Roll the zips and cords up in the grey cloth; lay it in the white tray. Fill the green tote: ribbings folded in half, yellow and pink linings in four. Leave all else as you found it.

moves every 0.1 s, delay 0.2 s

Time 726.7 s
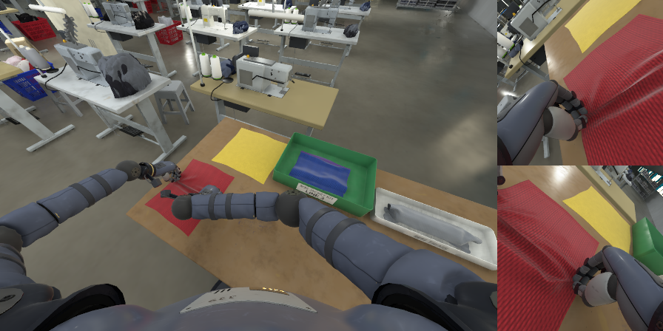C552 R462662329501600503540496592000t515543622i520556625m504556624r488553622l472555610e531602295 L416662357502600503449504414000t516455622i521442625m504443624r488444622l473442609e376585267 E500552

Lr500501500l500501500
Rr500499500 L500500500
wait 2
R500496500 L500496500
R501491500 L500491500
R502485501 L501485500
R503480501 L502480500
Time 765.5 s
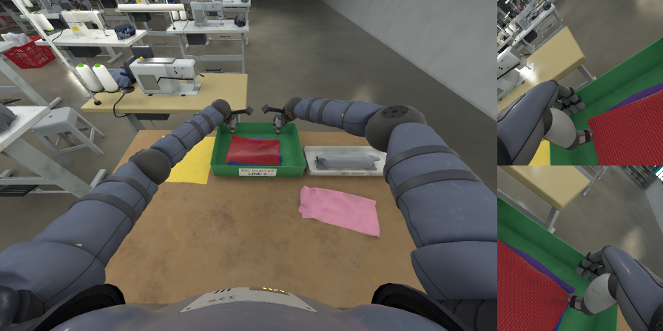C552 R536628407493600501500499600036t515521624i521572625m504573625r487573622l473575609e579551316 L483629409507600506500506400036t515479624i521428626m504428625r488427622l473425609e436582313 E500552

R505473468501500500500m500502500 L497474466
R505478466501500500500t501497500i500503500m500503500r500503500l500503500e527475486 L497479464t500503500i500497500m500497500r500497500l500497500
R505485468501500500500e523479486 L498485465
R505490471t500497500i500503500m500503500r500503500l500503500 L498490469t501503500i500497500m500497500r500497500l500497500
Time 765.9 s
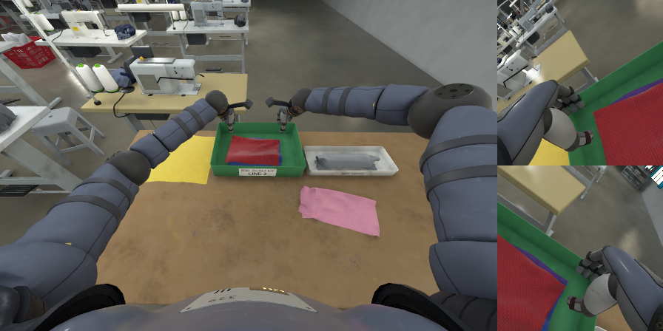C552 R538615394493600504500496600043t515518624i521576625m504576625r487576622l473579609e592539311 L482616395507600506500506400043t514482624i521424626m504424625r488424622l473422609e422582310 E500552

R504494478500500500500 L498494476
R504496485501500500500t500498500l500501500 L498496484
R502498492 L499498492t500501500
hold
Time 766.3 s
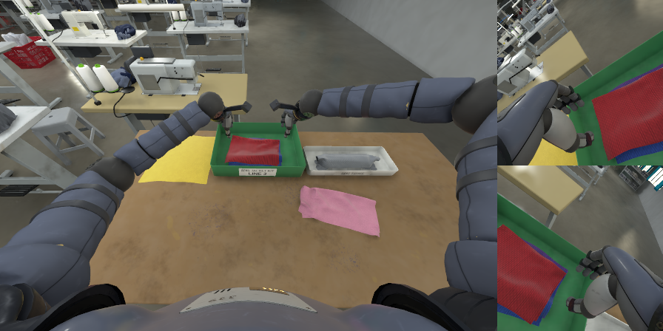C552 R540612385493600505500495600048t515516624i521578625m504579625r487579622l473582609e599535306 L481613385507600506500506400048t515484624i521422626m504421625r487421622l473419609e416584307 E500552

hold
hold
L500500500 B500500501
B500500510
